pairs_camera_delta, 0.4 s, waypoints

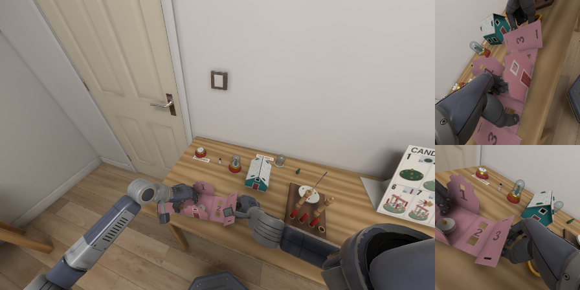R 84 277 599, -26 68 69, 20 -66 73, 10, tips 15 34 125, 24 59 126, 6 60 126, -10 41 66, -21 39 59. L -135 264 635, 0 74 67, -83 37 -41, 62, tips 15 -8 124, 21 -85 125, 4 -85 125, -12 -86 122, -27 -88 110. Base. Camera 1438, 0 -74 -67

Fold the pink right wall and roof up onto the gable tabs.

R: position x=-39 y=-23 z=-9 rotation rx=+2.3 ry=-7.6 rz=+8.5 grip=-1 thumb thumb_x=+0 thumb_y=+0 thumb_z=+0 middle middle_x=+0 middle_y=+0 middle_z=+0 ring ring_x=+0 ring_y=+0 ring_z=+0 little little_x=+0 little_y=+0 little_z=+0 | L: position x=-1 y=+7 z=+5 rotation rx=-1.1 ry=-0.8 rz=+1.0 grip=+5 thumb thumb_x=-1 thumb_y=+0 thumb_z=+0 index index_x=-1 index_y=-4 index_z=+0 middle middle_x=+0 middle_y=-5 middle_z=+2 ring ring_x=+0 ring_y=+0 ring_z=+0 little little_x=+0 little_y=+0 little_z=-1 | base forward=+0 left=+0 turn_left=+0.0
